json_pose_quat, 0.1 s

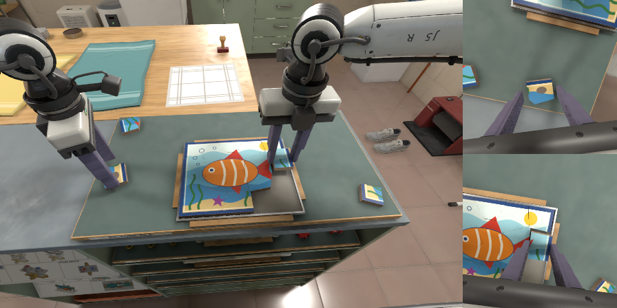R 443 -149 58, 0 0 -100, -1 -100 0, 43. L 444 238 53, 0 0 -100, -94 -34 0, 69. Base. Head -5 50. Camera 146 -6 436, 64 -5 -77, -8 -100 0
{"right": {"position": [0.443, -0.149, 0.058], "rotation": [0.000, 1.000, -0.003, -0.001], "gripper": 0.043}, "left": {"position": [0.444, 0.238, 0.053], "rotation": [0.002, -0.820, 0.573, 0.000], "gripper": 0.069}, "base": [0.000, 0.000, 0.000], "head": [-0.084, 0.879]}

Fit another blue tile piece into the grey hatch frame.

{"right": {"position": [0.443, -0.149, 0.056], "gripper": 0.040}, "left": {"position": [0.443, 0.238, 0.050], "rotation": [0.002, -0.819, 0.573, 0.000]}, "head": [-0.086, 0.877]}
